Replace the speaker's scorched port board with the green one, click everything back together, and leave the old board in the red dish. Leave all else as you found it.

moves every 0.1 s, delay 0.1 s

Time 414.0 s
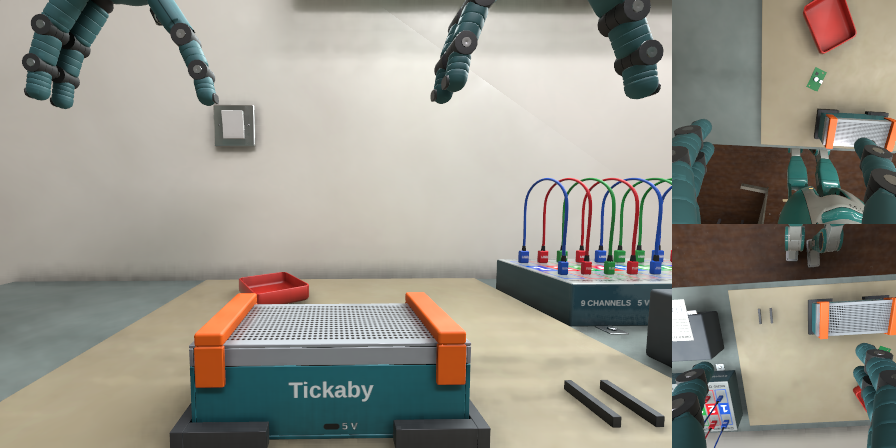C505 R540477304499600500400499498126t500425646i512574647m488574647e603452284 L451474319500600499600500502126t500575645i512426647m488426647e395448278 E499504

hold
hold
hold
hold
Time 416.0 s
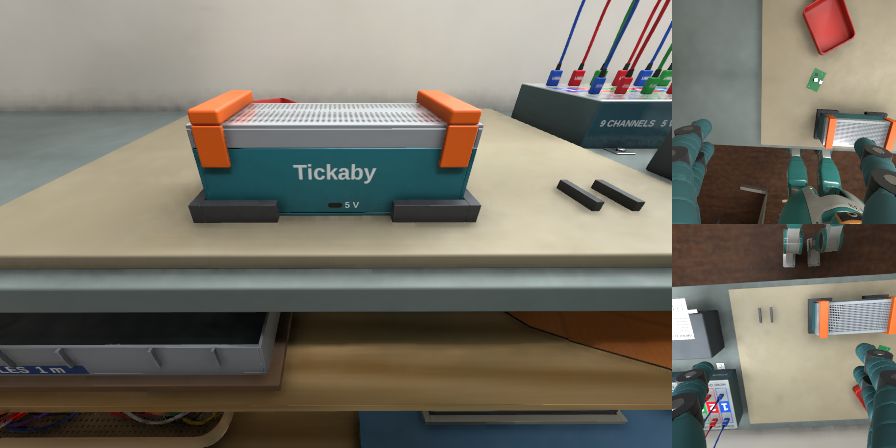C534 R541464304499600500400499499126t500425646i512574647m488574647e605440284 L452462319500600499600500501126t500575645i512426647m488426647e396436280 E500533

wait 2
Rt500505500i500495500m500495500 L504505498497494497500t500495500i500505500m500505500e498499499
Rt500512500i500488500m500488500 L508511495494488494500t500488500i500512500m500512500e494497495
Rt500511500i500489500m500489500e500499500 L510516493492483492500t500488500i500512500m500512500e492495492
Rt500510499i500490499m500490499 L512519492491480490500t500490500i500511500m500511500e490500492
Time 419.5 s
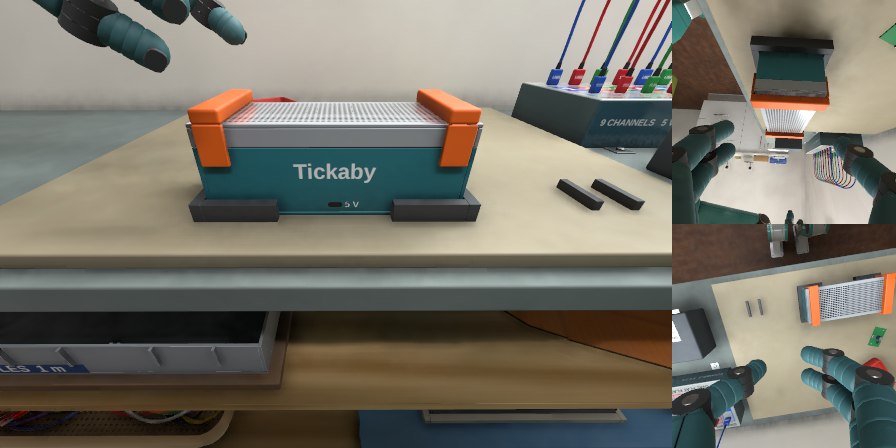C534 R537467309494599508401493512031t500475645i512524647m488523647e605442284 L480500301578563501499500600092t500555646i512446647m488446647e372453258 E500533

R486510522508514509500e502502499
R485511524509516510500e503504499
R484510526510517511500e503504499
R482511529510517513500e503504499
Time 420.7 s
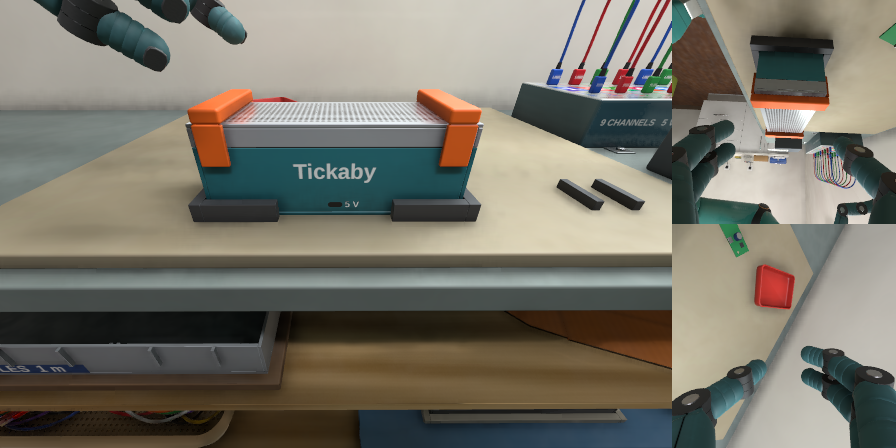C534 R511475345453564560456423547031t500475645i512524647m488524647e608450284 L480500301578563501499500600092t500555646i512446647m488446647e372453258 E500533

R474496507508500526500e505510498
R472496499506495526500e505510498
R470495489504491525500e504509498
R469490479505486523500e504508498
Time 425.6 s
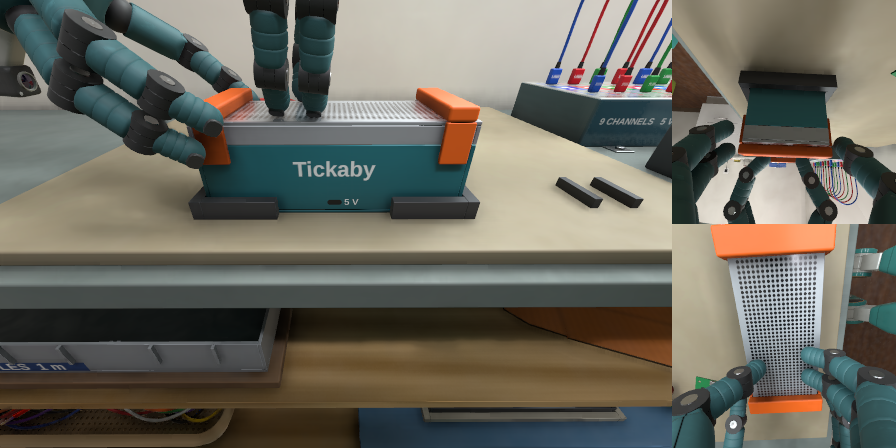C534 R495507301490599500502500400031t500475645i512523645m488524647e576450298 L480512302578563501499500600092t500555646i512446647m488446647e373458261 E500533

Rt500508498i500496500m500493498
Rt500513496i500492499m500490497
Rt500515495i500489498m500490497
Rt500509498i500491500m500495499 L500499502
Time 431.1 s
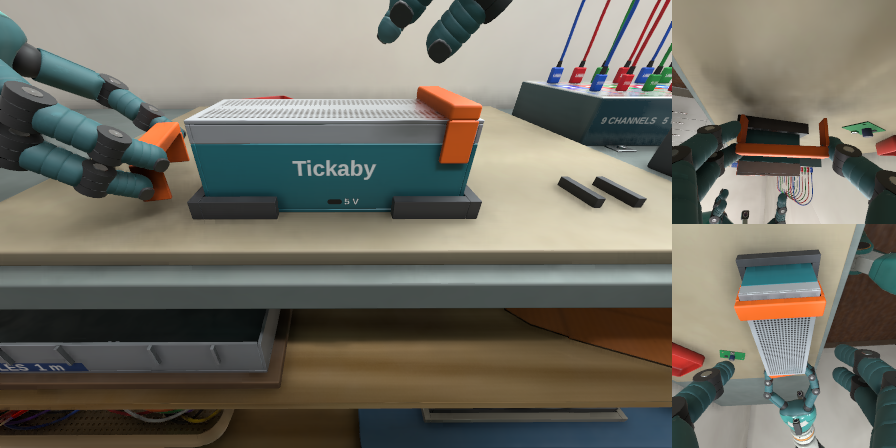C534 R514497301437578499501500400092t500445645i512554647m488554647e622460272 L465521302575563521473500596073t500544645i512454647m488455647e367454247 E500533

R520502500500500517500 L500504500
R514511501500500512500
R507520501500500506500
R502516501
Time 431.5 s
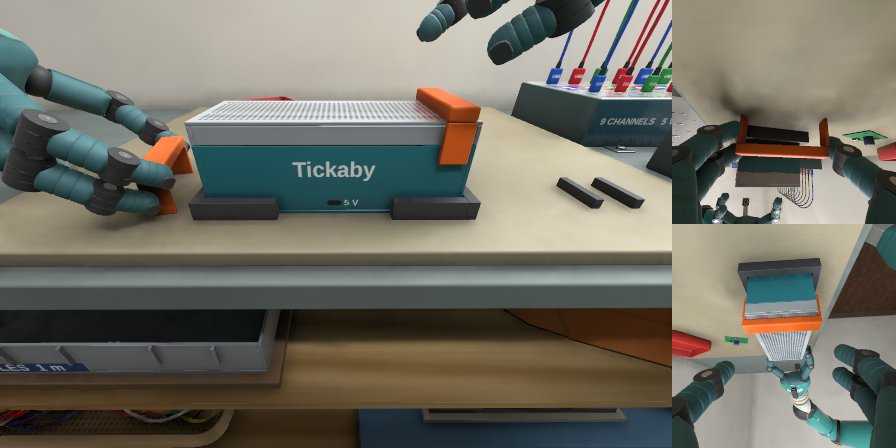C534 R521500301423564499501500400092t500445645i512554647m488554647e629465262 L465522302575563521473500596073t500544645i512454647m488455647e367455247 E500533

hold
R500501500
hold
R500501500
R500506500 L500502500
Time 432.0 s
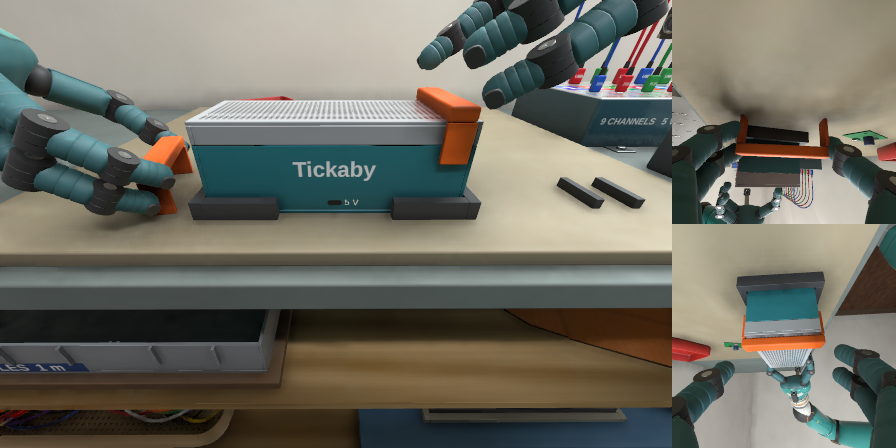C534 R521503301422563499501500400092t500445645i512554647m488554647e630465261 L465522302575563521473500596073t500544645i512454647m488455647e367455247 E500533

R499512500499500500500 L500503500
R499514500 L500504500
R499514500
R500513500
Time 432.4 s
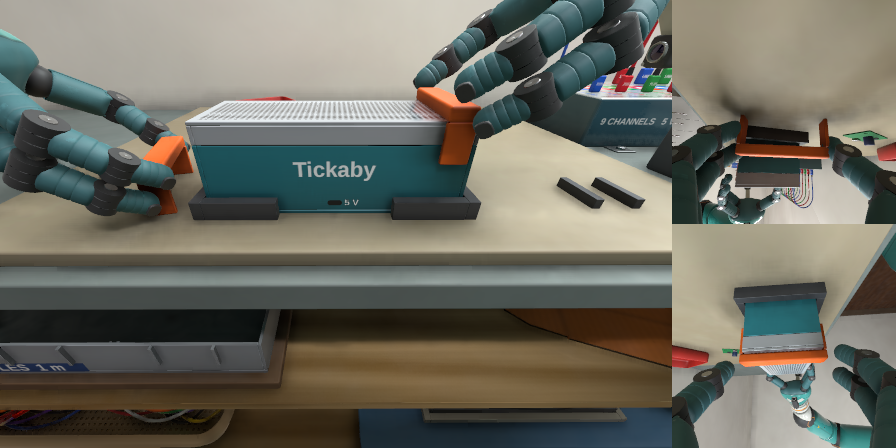C534 R521508301422563499501500400092t500445645i512554647m488554647e629468262 L466522302575563521473500596073t500544645i512454647m488454647e367455247 E500533

R500510500
R500505501 Lt500454485
hold
hold
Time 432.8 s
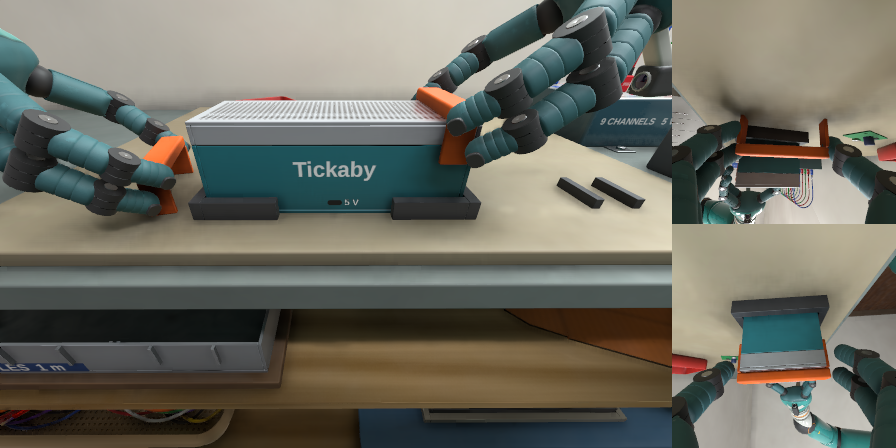C534 R521511301422563499501499400092t500445645i512554647m488554647e629469262 L466522302575563521473500596073t500544645i512454647m488455647e367455247 E500533

hold
Rt500508500i500492500m500492500 L500503500t500475496i500520498m500520498
Rt500512500i500488500m500488500 Lt500499500i500500501m500500501
Ri500488500m500488500 L500502500t500501500i500499500m500499500
Rt500503500i500495500m500499500 Lt500503500i500498500m500498500
Rt500504501i500494500m500493500 Lt500503500i500497500m500497500
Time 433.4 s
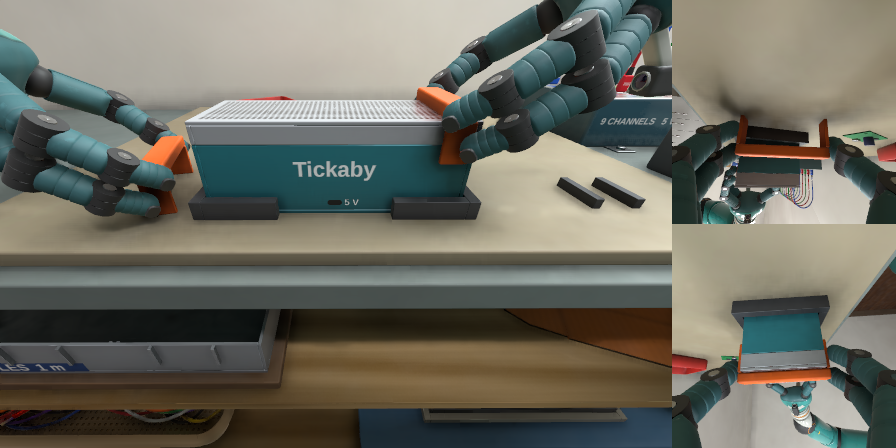C534 R521511301422563499501499400076t500452645i512546647m488546647e629469262 L465522302575563521473500596078t500547645i512452647m488452647e367455248 E500533

Rt500524497i500479498m500478498 L500499500t500508500i500493500m500493500
Rt500543489i500465493m500464493 L500493500t500510500i500492500m500492500
Rt500547485i500462491m500461491 L500486500t500507500i500495499m500495499
Rt500550483i500459489m500458489 L500483500
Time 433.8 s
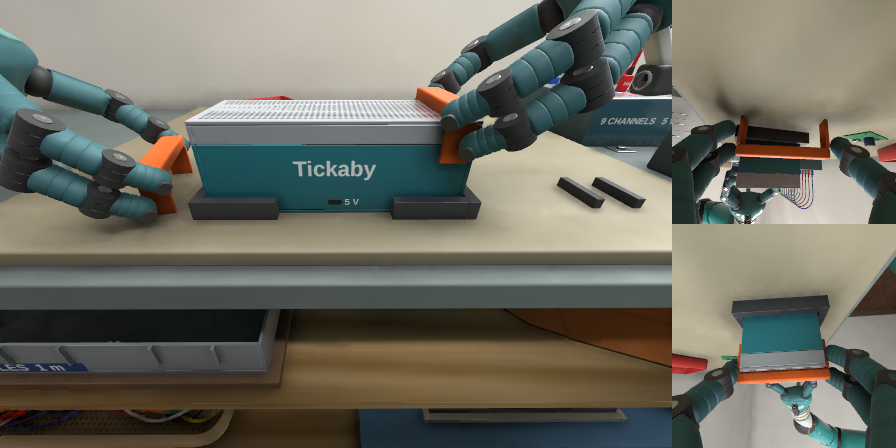C534 R521511301422563499501500400073t500454645i512544647m488544647e629469262 L465520302575563521473500596093t500555645i512445647m488445647e367453247 E500533

Rt500549483i500458489 L500484500
L500489500
Rt500548484i500459489
hold
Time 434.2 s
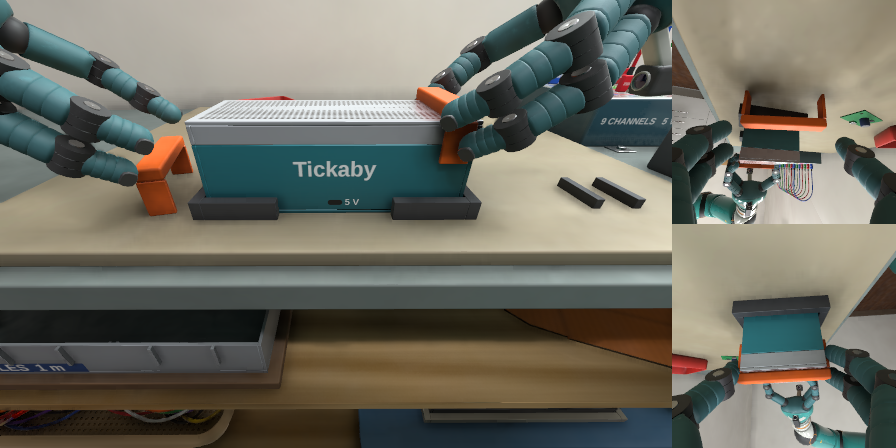C534 R521511301422563499501499400073t500455645i512544647m488545647e629469262 L465515302575563521473500596095t500557645i512444646m488445646e366451245 E500533

Rt500547485i500460490m500459490
L500498500t500491500i500505500m500505500
L500487500t500483500i500513500m500513500
L501475499500500501500t500486500i500513500m500513500
L509472499499502505500t500494500i500513500m500513500
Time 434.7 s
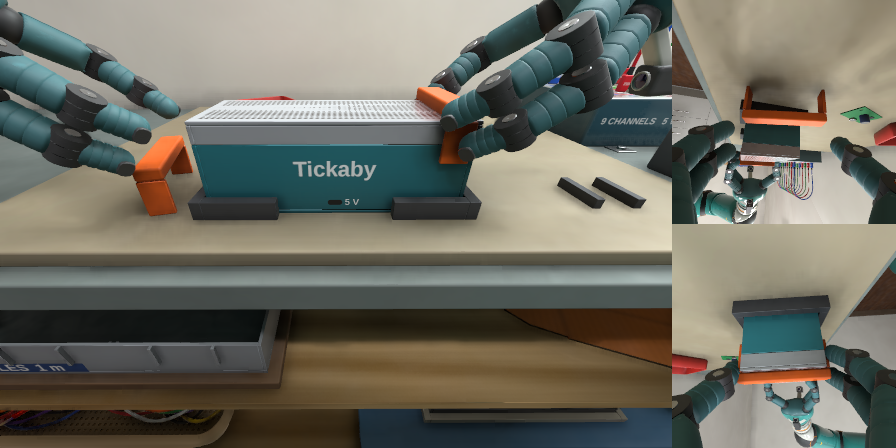C534 R521511301422563499501499400073t500455645i512544647m488545647e629469262 L466511302575563521473500596076t500545645i512452646m488452646e366449244 E500533

L518477500499503510500t500499500i500513500m500513500e511492522
L527487501498504515500t500498500i500512500m500512500
L532495501498505518500t500495500i500512500m500512500
L534499502498505519500t500489500i500511500m500511500
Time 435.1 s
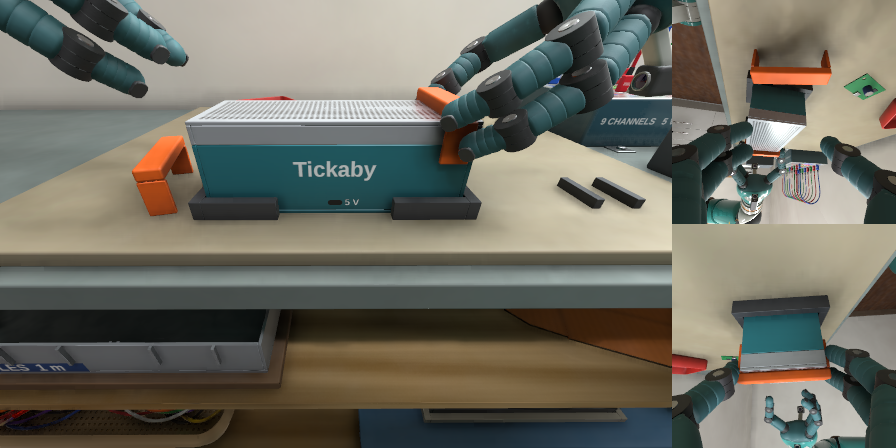C534 R521511301422563499501499400073t500455645i512544647m488545647e629469262 L474503301564575515479498598057t500542645i512467646m488467646e374447259 E500533

L535499502498505519500t500488500i500504500m500504500
L535499502497506518500t500488500i500504500m500504500
L535500501497506518500t500496499i500504499m500505499e557487547
L535500501497506519500t500483495i500517496m500517496
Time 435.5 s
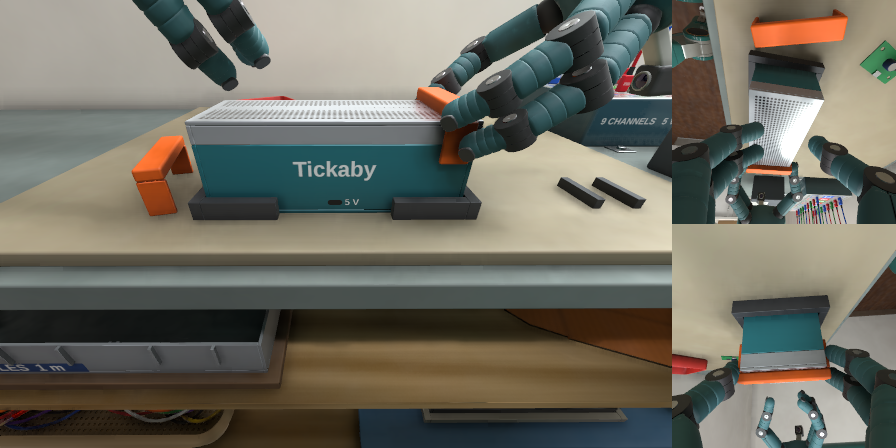C534 R521511301422563499501499400073t500455645i512544647m488545647e629469262 L489503302542590507488498599037t500528645i512474646m488475646e394444282 E500533

L536500500498506519500t500495499i500502500m500502500
L535502500498505518500t500482495i500511497m500511497
L531503500498505516500t500506502i500493502m500492502
L519510500498503509500t500507503i500493502
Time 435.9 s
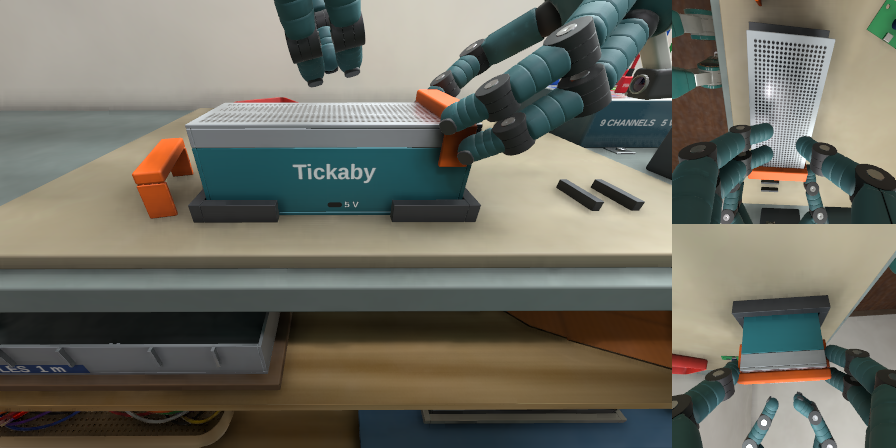C534 R521511301422563499501499400073t500455645i512544647m488545647e629470262 L503504302516599501497499600013t500515642i512484644m488485644e422439294 E500533

L507516500499501503500
L500517500
L499514500
L499511500
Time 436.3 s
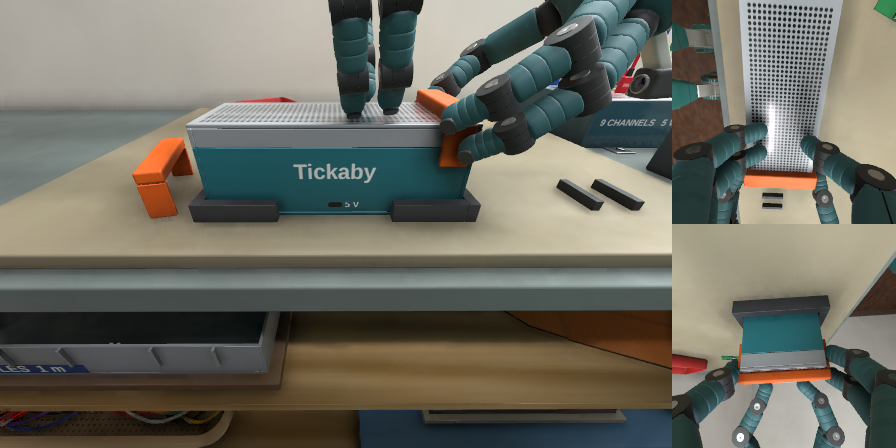C534 R521511301422563499501500400073t500454645i512544647m488544647e629470262 L506509302510599500499500600030t500524645i512477645m488476646e426442296 E500533

Lt500501500
hold
Li500498502
Lt500504501i500495503m500497500
R500498500 Lt500505501i500494504
R500495500 Lt500506501i500493504
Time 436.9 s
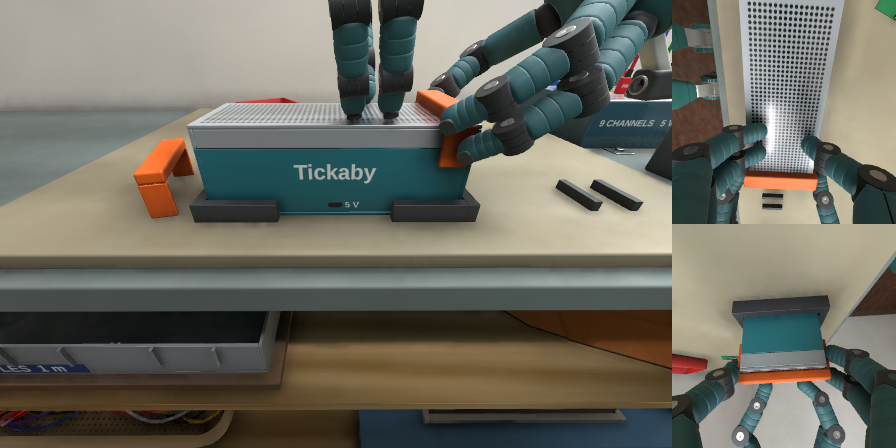C534 R521511301422563499501499400073t500454645i512544647m488544647e629470262 L506509302510599500499500600032t500525645i512477645m488475646e426442296 E500533

R500492500 Lt500506501i500492504
R500490500 Lt500506501i500491504
R500492501 Lt500506501i500490504
R500492501 Lt500506501i500489504
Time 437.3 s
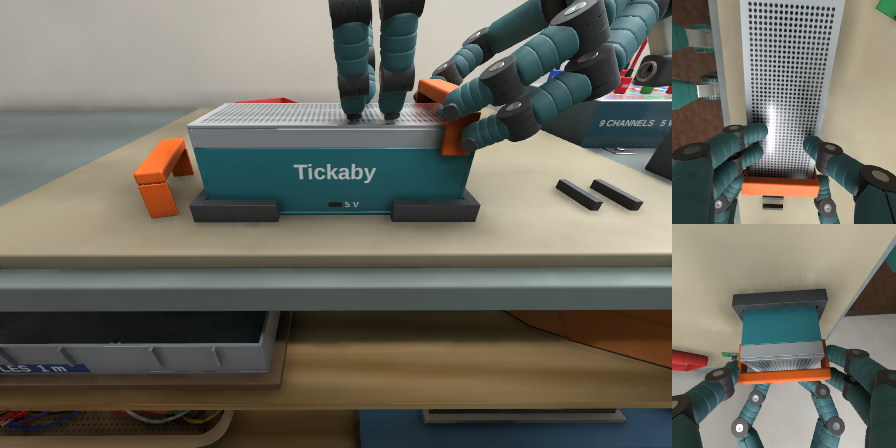C534 R521508301422563499501500400073t500454645i512544647m488544647e629468262 L506509302510599500499501600034t500527645i512478645m488473646e426442296 E500533

Li500488504
Lt500506502i500487505
R500500501 Li500486505
Li500485505
Li500484505
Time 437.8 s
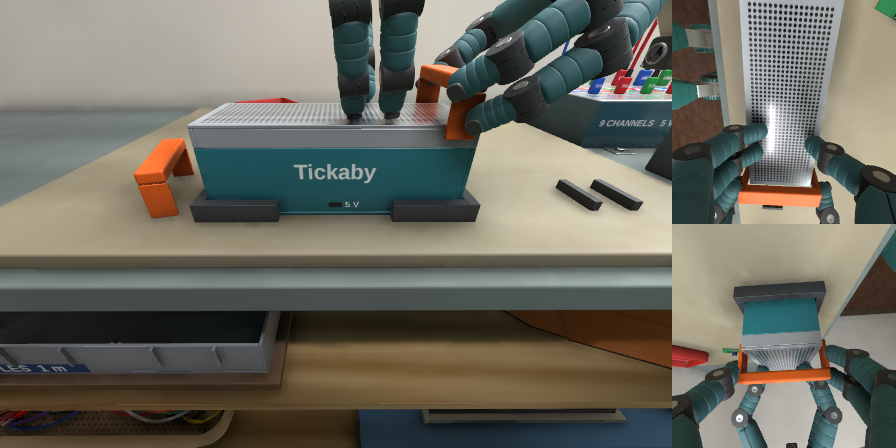C534 R521507301422563499501500400073t500454645i512544647m488544647e629468262 L506509302510599500499500600036t500528646i512477645m488473646e426442296 E500533

Li500483505
R500494501 L499505500t500514500i500474503m500492500
R500484501 L499494500t500525499i500462501m500483500
R508481500 L491488499501500501500t500525498i500451497m500478500
R520489499 L479488499501500504500t500512499i500471496
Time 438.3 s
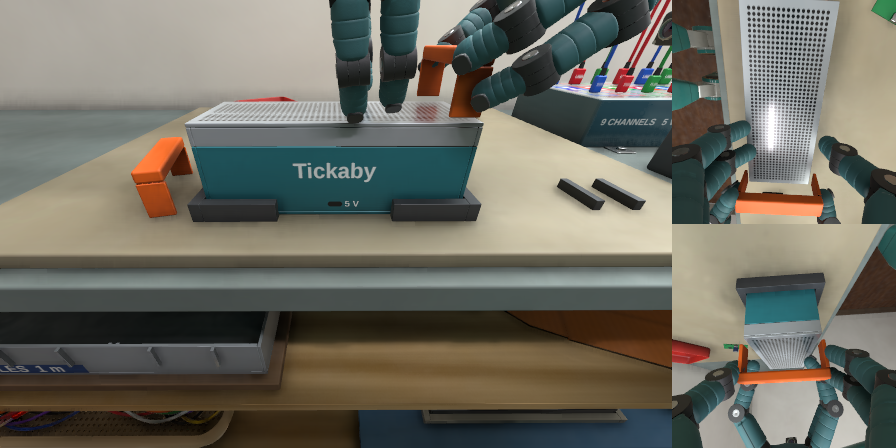C534 R522501301422563499501499400073t500454645i512544647m488544647e630465260 L505506302509600500499500600081t500550645i512444648m488459647e425440295 E500533

R528504499 L472494499500500506500t500502500i500501499
R528517500 L472501500500500507500t500497501i500515501
R521525500500500500500 L479504500500500505500i500515501e490494495
R511528500 L490503501t500499500e496495497
